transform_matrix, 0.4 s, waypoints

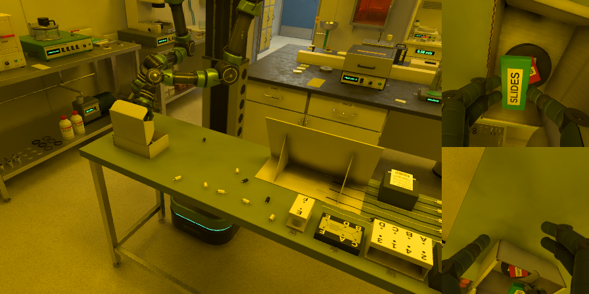R 350 -222 957, 12 10 -99, -64 77 0, 68, tips 0 -43 145, 12 42 146, -12 42 146. L 485 -98 947, 3 -15 -99, 99 17 0, 32, tips 0 23 145, 12 -27 146, -12 -25 147. Base. Camera 1392 811 1608, -75 -41 -52, -50 87 4
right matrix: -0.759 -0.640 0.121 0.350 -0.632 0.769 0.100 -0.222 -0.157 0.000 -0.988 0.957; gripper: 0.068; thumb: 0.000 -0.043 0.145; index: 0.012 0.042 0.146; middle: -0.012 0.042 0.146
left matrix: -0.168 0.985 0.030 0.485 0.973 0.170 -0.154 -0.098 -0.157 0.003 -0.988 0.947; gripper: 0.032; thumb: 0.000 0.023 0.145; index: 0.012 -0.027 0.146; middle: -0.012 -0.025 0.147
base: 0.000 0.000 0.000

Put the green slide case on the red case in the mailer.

right matrix: -0.754 -0.647 0.116 0.350 -0.638 0.763 0.104 -0.222 -0.156 0.004 -0.988 0.958; gripper: 0.069; index: 0.012 0.043 0.146
left matrix: -0.187 0.982 0.032 0.503 0.970 0.190 -0.152 -0.100 -0.155 0.002 -0.988 0.901; gripper: 0.017; thumb: 0.000 0.016 0.143; index: 0.012 -0.023 0.145; middle: -0.012 -0.017 0.145
base: 0.000 0.000 0.001
